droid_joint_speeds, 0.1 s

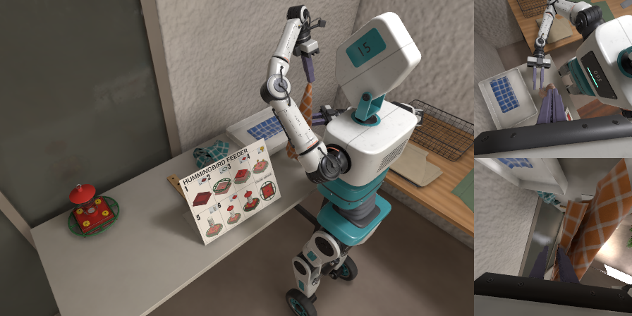R joints -3 63 -22 135 -49 14 -87, 390 -69 239, 46 89 0, -87 46 -16, 25. L joints 129 5 -80 58 -40 113 -34, 353 -29 496, -25 -22 -94, -93 31 18, 2. Torso joints 400. Base. Camera -314 923 1120, 56 -46 -69, -64 -77 0

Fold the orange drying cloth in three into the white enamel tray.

[0.21, 0.01, -0.22, 0.00, -0.08, -0.10, 0.09, 1.00, 0.00, 0.00, 0.00, 0.00, 0.00, 0.00, 0.00, 1.00, 0.000, 0.000, 0.000, 0.00]
